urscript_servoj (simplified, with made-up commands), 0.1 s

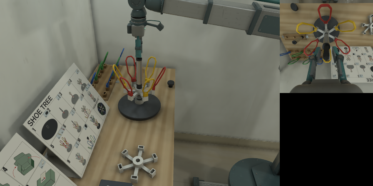R joints 5 96 142 143 0 -97 -7, 786 -67 320, 0 0 -100, -4 100 0, 36. Torso joints 705. Base. Camera 652 834 749, 12 -80 -59, -99 -14 -1
servoj([0.0900, 1.6819, 0.142, 0.143, -0.0012, -1.6867, -0.1279])
rq_move(159)
set_torso([0.705])
set_base([0.000, 0.000, 0.0000])

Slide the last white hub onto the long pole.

servoj([0.0900, 1.6860, 0.142, 0.143, -0.0013, -1.6907, -0.1279])
